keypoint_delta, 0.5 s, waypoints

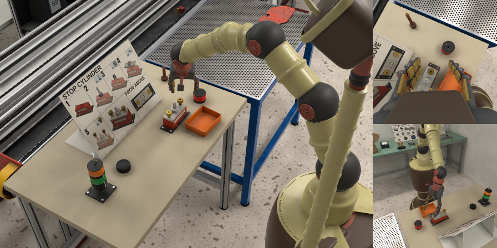R -29 1245 1491, 2 90 43, 100 1 -6, 80. Base. Camera 1383, -1 70 72, 100 2 0

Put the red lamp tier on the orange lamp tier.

R547540560530501520522499472 B500501500
